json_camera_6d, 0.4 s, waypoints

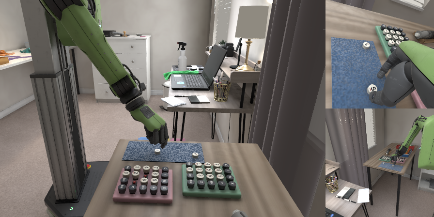R -19 115 765, 9 88 47, 78 23 -58, 17, tips 15 24 124, 15 69 125, 7 43 74, -10 40 66. Base. Camera 434, 1 -93 -37
{"arm": {"position": [-0.019, 0.115, 0.765], "rotation": [0.620, -0.417, 0.665, 0.780, 0.233, -0.581], "gripper": 0.017, "thumb": [0.015, 0.024, 0.124], "index": [0.015, 0.069, 0.125], "middle": [0.007, 0.043, 0.074], "ring": [-0.010, 0.040, 0.066]}, "base": [0.000, 0.000, 0.000]}

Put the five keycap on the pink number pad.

{"arm": {"position": [-0.019, 0.139, 0.775], "rotation": [0.620, -0.417, 0.665, 0.780, 0.234, -0.581], "gripper": 0.017, "thumb": [0.015, 0.025, 0.124], "index": [0.015, 0.069, 0.125], "middle": [0.006, 0.043, 0.074], "ring": [-0.010, 0.040, 0.065]}, "base": [0.000, 0.000, 0.000]}
